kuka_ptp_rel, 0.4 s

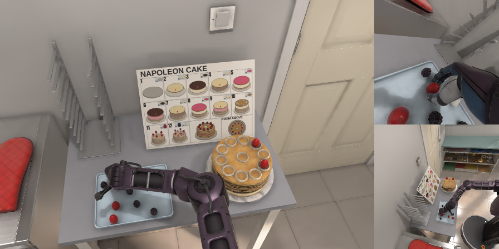R joints 80 -2 -105 71 53 -49 58, 535 175 824, 0 0 -100, 83 56 0, 23, tips 13 21 105, 20 57 105, 6 57 105, -8 34 55, -18 33 50. Torso joints 630. Base. Camera 43 -89 1721, 65 3 -76, 3 -100 -1

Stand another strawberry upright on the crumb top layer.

PTP_REL {A1 1.02, A2 0.31, A3 0.60, A4 1.01, A5 0.79, A6 -0.92, A7 -0.17}
GRIP(7.4)
SET_thumb({thumb_x -0.1, thumb_y 7.8, thumb_z -0.8})
SET_index({index_x -0.1, index_y -5.6, index_z -0.8})
SET_middle({middle_x 0.0, middle_y 1.2, middle_z 0.3})
SET_ring({ring_x 0.1, ring_y 0.1, ring_z -2.4})
SET_little({little_x 0.1, little_y -0.3, little_z -1.8})
